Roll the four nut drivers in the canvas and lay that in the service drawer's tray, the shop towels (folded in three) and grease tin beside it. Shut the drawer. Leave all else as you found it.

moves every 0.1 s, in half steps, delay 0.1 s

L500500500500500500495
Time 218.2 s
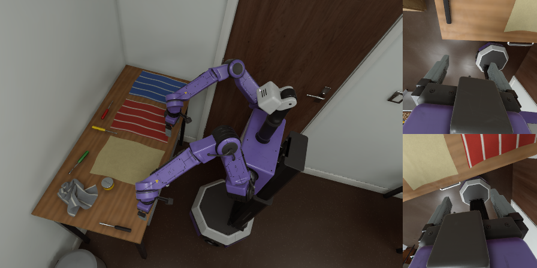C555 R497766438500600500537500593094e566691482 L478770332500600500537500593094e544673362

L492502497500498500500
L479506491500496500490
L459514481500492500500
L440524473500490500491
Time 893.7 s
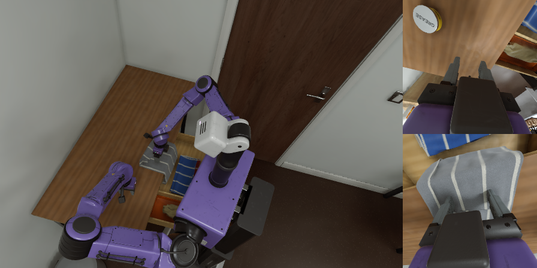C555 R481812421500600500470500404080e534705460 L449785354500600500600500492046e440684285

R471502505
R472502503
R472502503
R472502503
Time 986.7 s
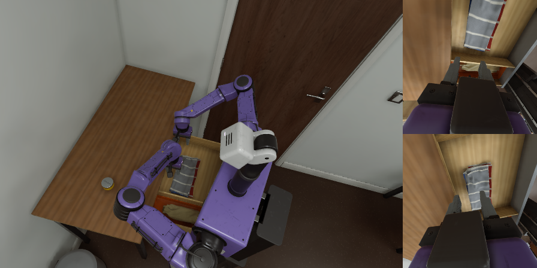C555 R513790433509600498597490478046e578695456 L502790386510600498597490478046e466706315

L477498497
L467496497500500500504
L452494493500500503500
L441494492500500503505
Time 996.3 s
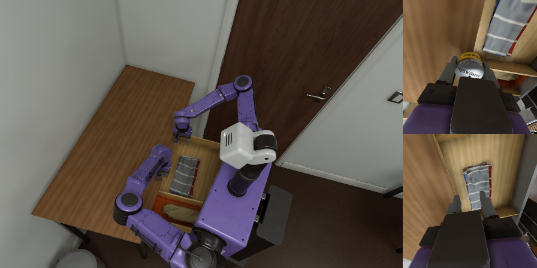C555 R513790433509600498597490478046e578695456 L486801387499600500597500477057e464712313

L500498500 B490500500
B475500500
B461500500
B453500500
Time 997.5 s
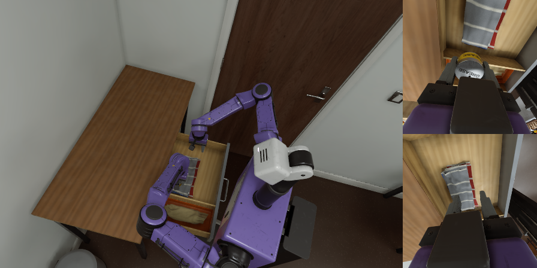C555 R535791423510600498597490478046e600696446 L507801377500600500597500477057e487712303

hold
hold
hold
hold
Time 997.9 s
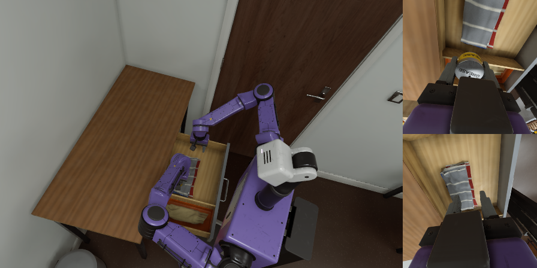C555 R535790422509600498597490478046e601695446 L508801376499600500597500477057e487712303

hold
hold
L506498499
L508500499
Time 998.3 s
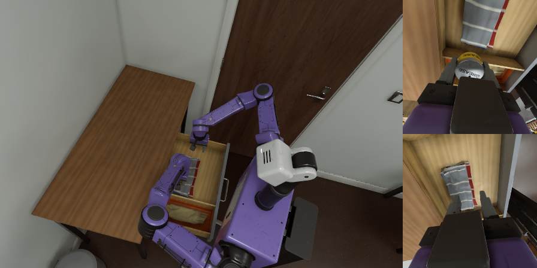C555 R536790422509600498597490478046e601695446 L508800376499600500597501477057e486712303

L520500498
L532502497
L546502496
L555504495e510504516
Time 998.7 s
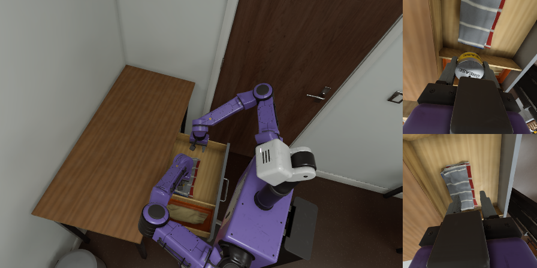C555 R535790422509600498597490478046e601695446 L512801376499600500597501477057e487711304

L565510495
L571514494
L573518494
L575520492501500498500e523510528
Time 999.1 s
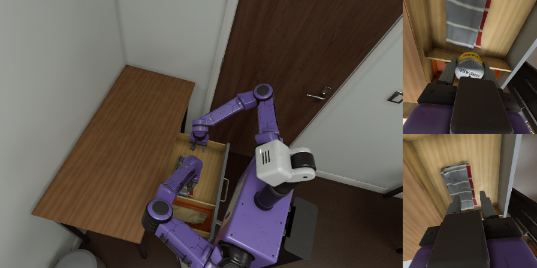C555 R535790422509600498597490478046e601696446 L524803375499600500597501477057e490712307

L576526491e523516526
L576530491e528520529
L576540491e532526530
L573550491e533544526
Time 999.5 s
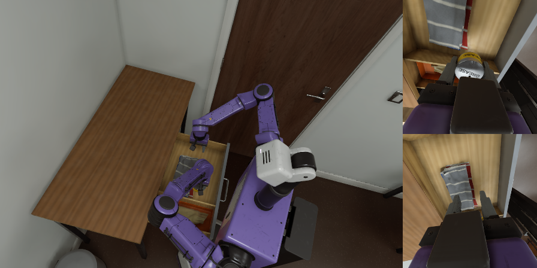C555 R535790422509600498597490478046e601696446 L538808374500600500597500477057e494714312

L559554493e527562514
L541556494e520572500
L521554496e515572491
L511552496e513568487
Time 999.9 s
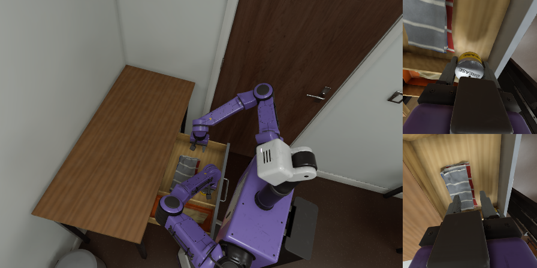C555 R536790422509600498597490478046e600695446 L548818373500600500597500477057e499723315

L504550498e512564484
L501548498e514552488
L501546498e515538494
L501544498e517528501
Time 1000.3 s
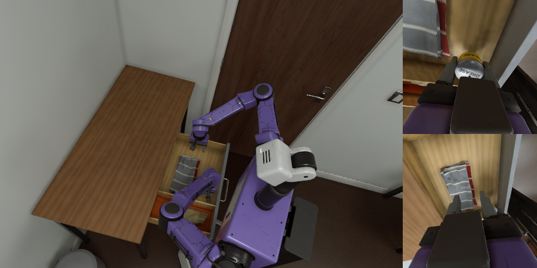C555 R535790422509600498597490478046e601696446 L549827372500600500597500478057e502735313

L503538500e516524500
L501532498e513520500
L500526500e511522496
L500522500e509524492
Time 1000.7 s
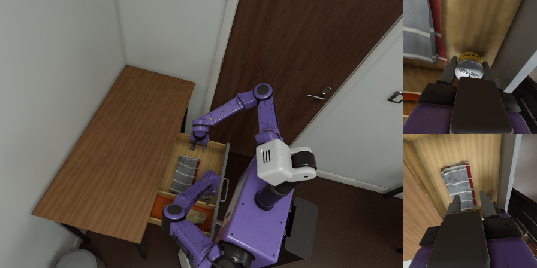C555 R535790422509600498597490478046e601695446 L549834372500600500597500477057e504740312

L500514500e507524491
L498508499e505520491
hold
L500500500
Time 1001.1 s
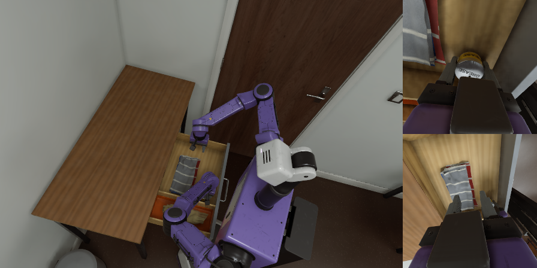C555 R535790422509600498597490478046e601695446 L549837372500600500597500477057e506744311

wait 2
L500500500
L500504500
L500506500
L500506500
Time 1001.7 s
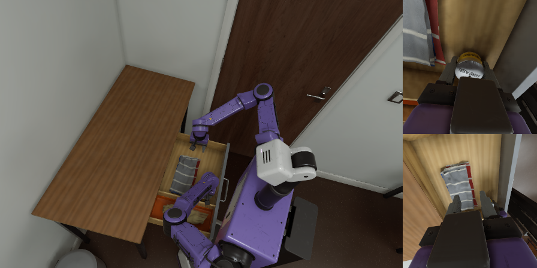C555 R535790422509600498597490478046e601695446 L549837372500600500597500477057e506745311

L500506500
L500506500
L500506500
L501506498
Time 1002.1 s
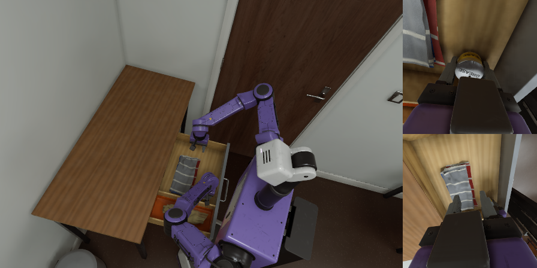C555 R535790422509600498597490478046e601695446 L549839372500600500597500477057e507745311

L501506498
L501506498
L500506500
L500506500
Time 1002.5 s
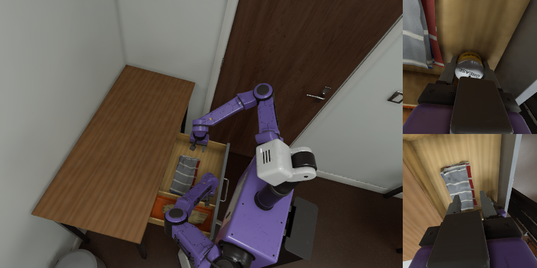C555 R535790422509600498597490478046e601695446 L549840372500600500597500477057e507746311

L500506500
L498508499
L500500500
hold
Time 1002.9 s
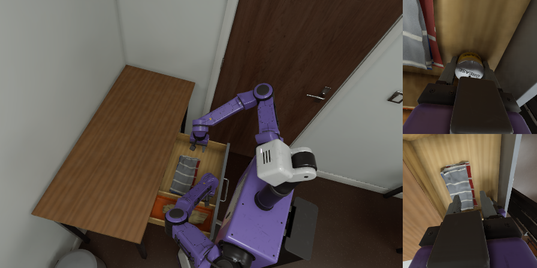C555 R535790422509600498597490478046e601695446 L549841372500600500597500477057e508746311

hold
hold
hold
hold
L498500499500500500517
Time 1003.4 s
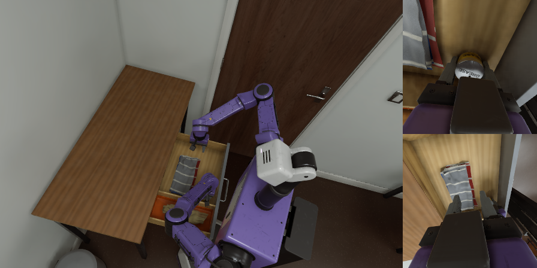C555 R535790422509600498597490478046e601695446 L549840372500600500597500477057e508746311

hold
hold
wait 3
L500498500
L500496500
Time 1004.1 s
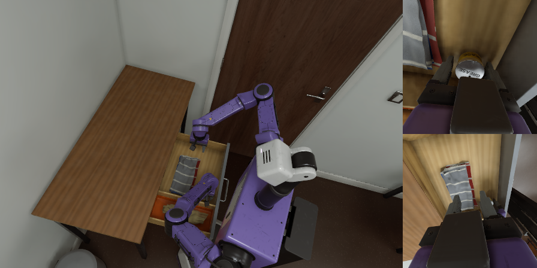C555 R535790422509600498597490478046e601695446 L549841372500600500597500477074e507746311

L500490500
L500484500499498502500
L500476500
L502468501
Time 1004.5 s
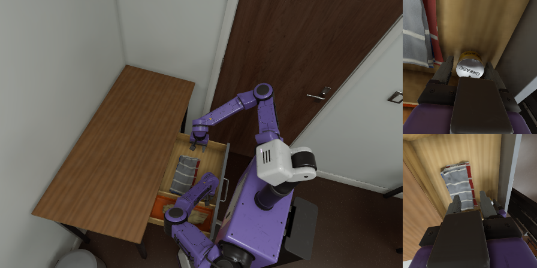C555 R535790422509600498597490478046e601695446 L549839372500600500598500478074e507745311

L500458500
L503448500e480476500
L500438500e478472498
L498432499e476466499
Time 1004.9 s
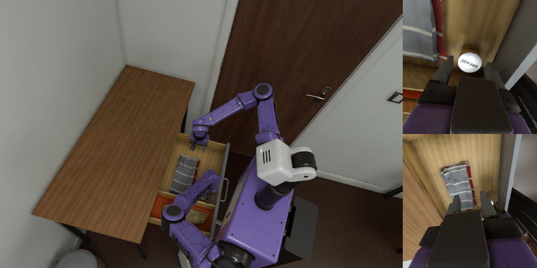C555 R535790422509600498597490478046e601696446 L549830372499600500598501478074e504741312

L494422495e471458498
L489414491e465452493
L483408486e461446488
L479410481e461446482
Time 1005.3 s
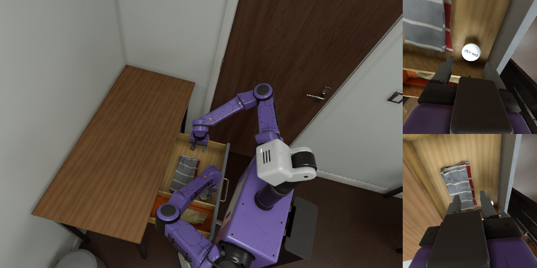C555 R535790422509600498597490478046e601696446 L548816372499600500598501478074e499734311

L474418475e462448478
L471426469e461448472
L464430462e458452462
L459434452e455456450
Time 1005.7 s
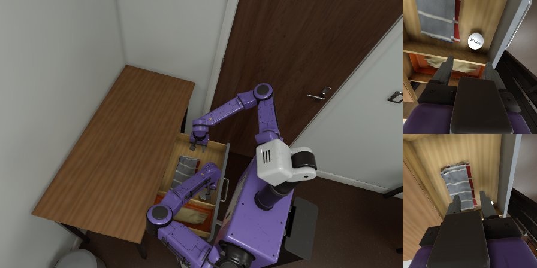C555 R535790422509600498597490478046e601695446 L543801367499600500598501478074e491724307

L453438443
L447440435
L443446427e454458416
L440450425e457462405
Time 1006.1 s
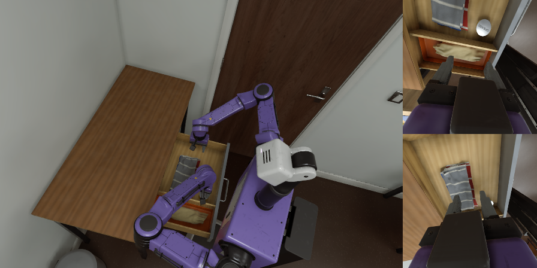C555 R535790422509600498597490478046e601695446 L534790357499600501598501478074e483715296

L441458426e466468407
L444466428e473472408
L452476437e480484418
L461482449
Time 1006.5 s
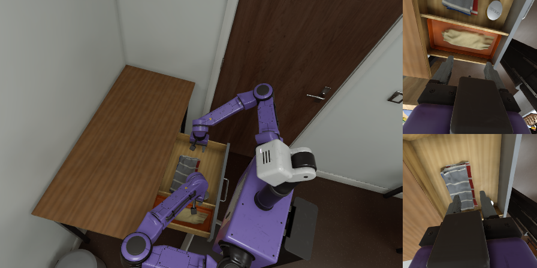C555 R535790422509600498597490478046e601696446 L524782344500600501598501478074e476709279

L472490465
L482494478
L491498488
hold
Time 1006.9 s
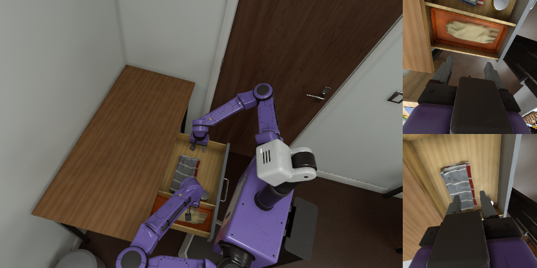C555 R535790422509600498597490478046e601695446 L519780337500600500598500478074e475707269

hold
hold
R503500500
R506502502500500500497
R515506504500500503500
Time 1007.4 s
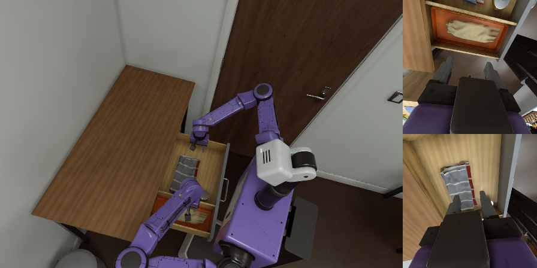C555 R536790422509600498597490478044e601695446 L519780337499600500598500478074e475707268

R522508507
R532512507499500504500
R538514510499500504494
R548518510499500507500
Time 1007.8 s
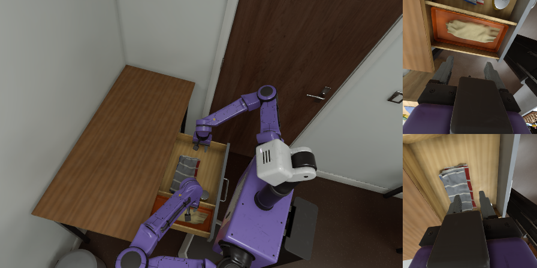C555 R540792424507600498597492478037e606698446 L519780337500600500598500478074e475707268

R553522511501500508496
R556524506500500510500
R559526503498500509495
R560528498498502509500
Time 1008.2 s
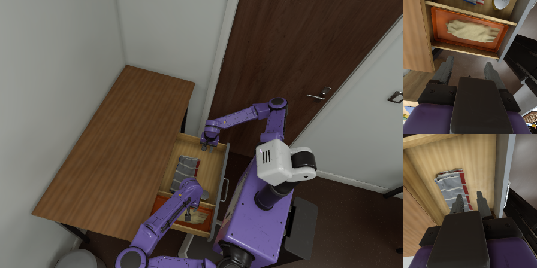C555 R549796425501600497598498478028e624713442 L519780337500600500598500478074e475707268

R560528498500502510496
R559526496500500510500
R559526493500500510494
R561526490501500508500
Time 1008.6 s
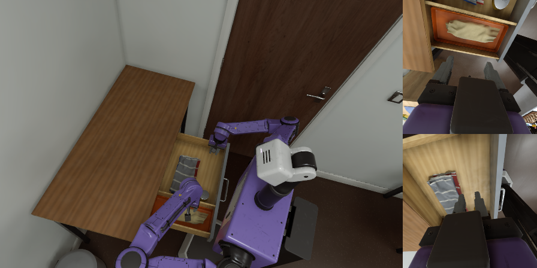C555 R560801425494600496597505478018e643729428 L519780337500600500598500478074e475707268

R562526485501502511493
R563524481500502510500
R564524477500502510497
R561524474500500510500e552464427
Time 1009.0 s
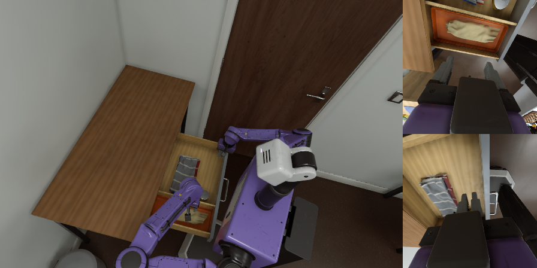C555 R571805422487599496597511477006e657731412 L519780337500600500598500478074e475707268

R558526474499500512500e545448439
R551528474499500512500e536442454
R544528473499502512500e528448461
R533530470497502513500e516462470
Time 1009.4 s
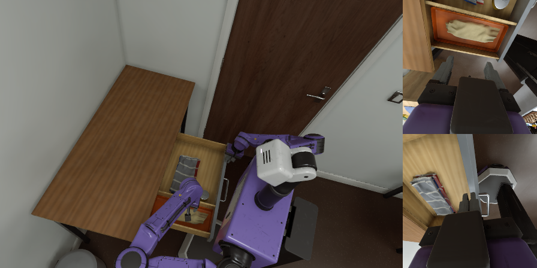C555 R581810417480598495596518477006e665723400 L519780337500600500598500478074e475707268

R524532463497502513503e512466481
R514538447497502513503e505476494
R506542434496502515500e499484504
R499540433496502512500e498496509
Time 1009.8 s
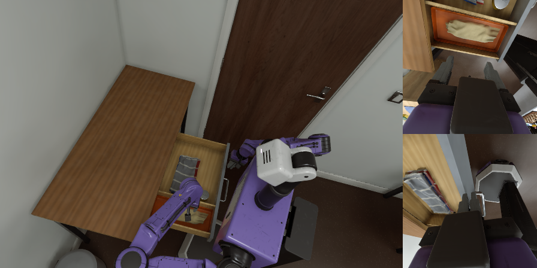C555 R585816409472596494593526475008e668717396 L519780337499600500598500478074e475707268

R496536441497502510500e498504509
R493528457498502509500e495512506
R493524469499500507503e495516503
R493520479499500504503e494516508
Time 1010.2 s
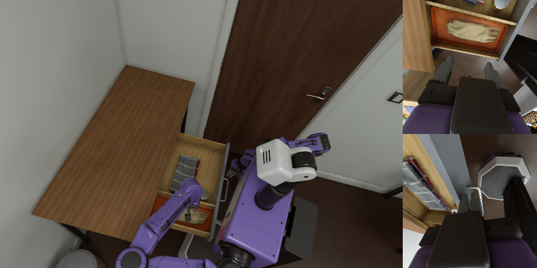C555 R584823399466594493591531474011e667717397 L519780337499600500598500478074e475707268

R491516485500500503495e495514509
R492512491500500503500e494510511
R491508495e495506513
R491506498e493506515
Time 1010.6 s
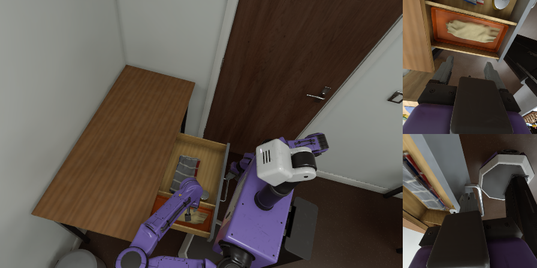C555 R583826397464593493591533474001e667720399 L519780337499600500598500478074e475707268

R493504499e492502519
R494502501e494500518
Re494496518
hold
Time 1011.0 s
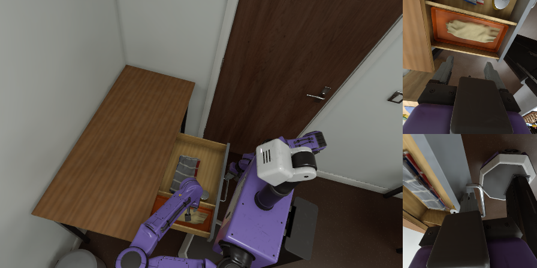C555 R582827397464593493591533474001e665720402 L519780337499600500598500478074e475707268

hold
hold
hold
Re495490519
Re479484547
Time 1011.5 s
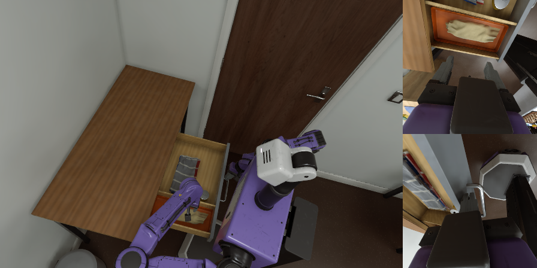C555 R582826397464593493591533474001e665720403 L519780337499600500598500478074e475707268

Re466472573
Re457472578
Re452474574
Re450474570
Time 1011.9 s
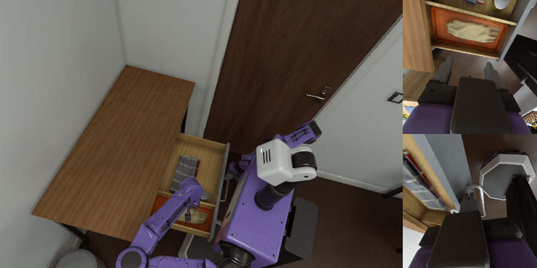C555 R582826397464593493591533474001e660716414 L519780337499600500598501478074e475707268

Re450480560
Re452480554
Re462488539
R497500500
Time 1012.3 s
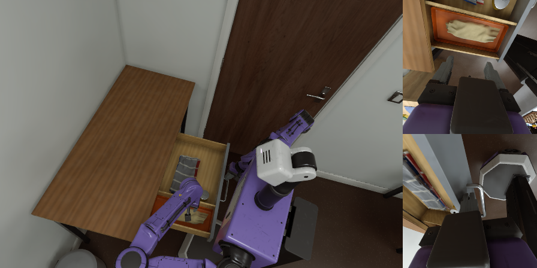C555 R582826397464593493591534474001e651712425 L519780337499600500598501478074e475707268

R493500502e487502510
R490500503502500501500e490502510
R488500503
R485500503
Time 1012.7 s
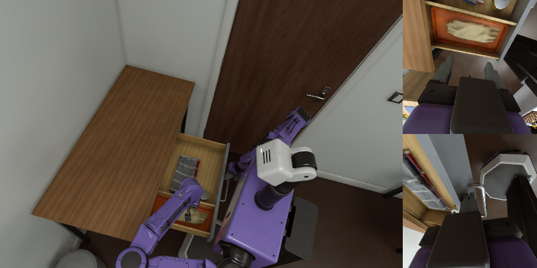C555 R580826397463593493590534474001e647711429 L519780337499600500598501478074e475707268

R479498504
R472498506500500503500
R469498507
R467498507
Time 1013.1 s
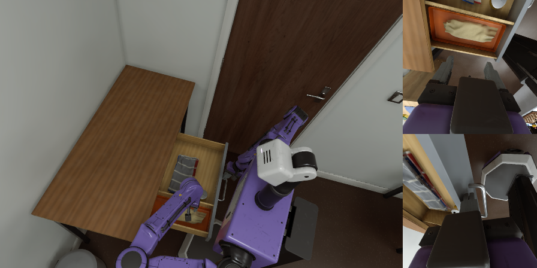C555 R577827398463593494590534474001e645712431 L519780337499600500598501478074e475707268

R465498508500502503500
R461498510502502504500
R457500510
R453500511502500504500
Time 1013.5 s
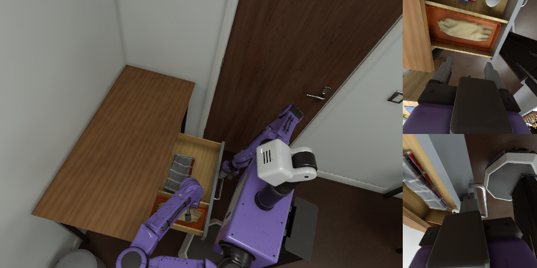C555 R571826399462592494590536473001e640714434 L519780337499600500598501478074e475707268

R450498512501500506500
R450498512
R449498513
R447498512502500504500
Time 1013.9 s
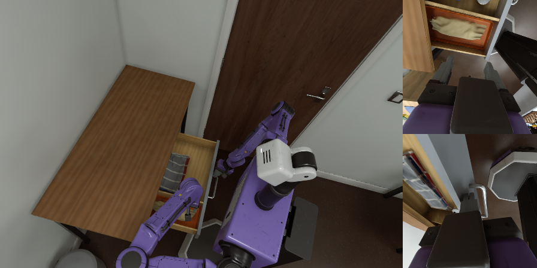C555 R562827401460591495589538473001e631715439 L519780337499600500598501478074e475707268

R447498512501502506500
R447498512
R447498512
R447498512502500504500
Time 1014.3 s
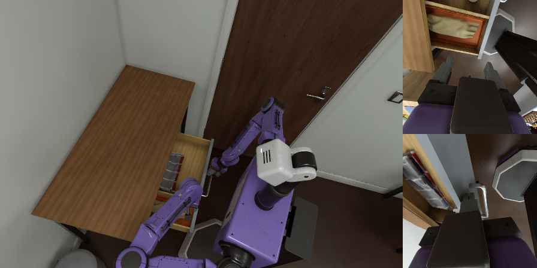C555 R553827403458591495588539473001e619715444 L519780337499600500598501478074e475707268

R447498512
R450498512501500506500
R450498512
R450498512501502506500e451496505
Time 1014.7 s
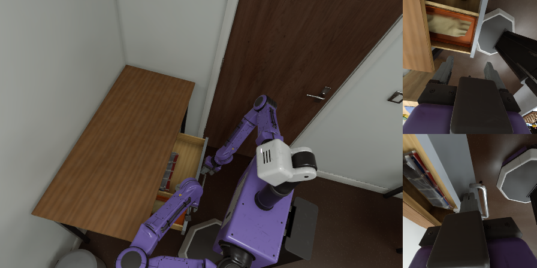C555 R544826406456590496587542473001e609714446 L519780337499600500598501478074e475707268

R447498512e451494505
R447498512
R447498512502500504500
R447500512
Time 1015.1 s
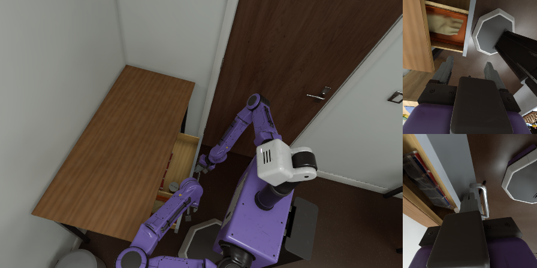C555 R535826408454589496586543473001e600713447 L519780337499600500598501478074e475707268

R449500513501500506500
R449498513
R450498512
R449498513502502504500
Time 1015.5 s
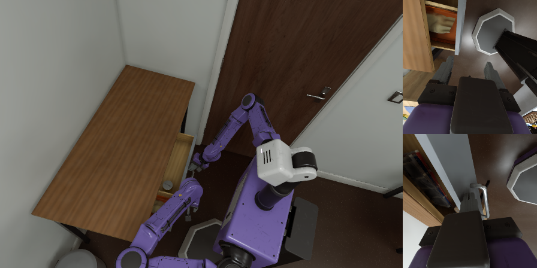C555 R526826410452588497585545473001e593713447 L519780337499600500598501478074e475707268

R450498512
R453498511502500504500
R456498511500500503500
R459498511499500504500
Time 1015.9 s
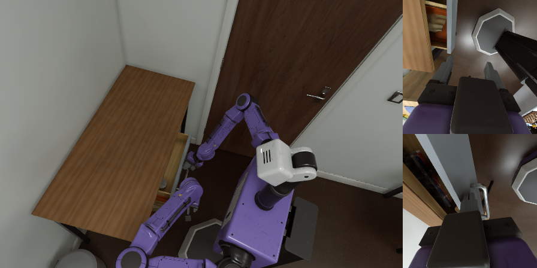C555 R517826412451587497584547473001e586713446 L519780337499600500598501478074e475707268

R461498510
R465500508502500504500
R469500507
R472500506
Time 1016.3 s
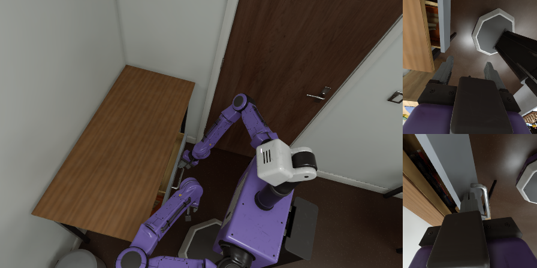C555 R510826413449586498583548473001e581713445 L519780337499600500598501478074e475707268

R478498506
R481498505500502503500
R483498505
R486498505
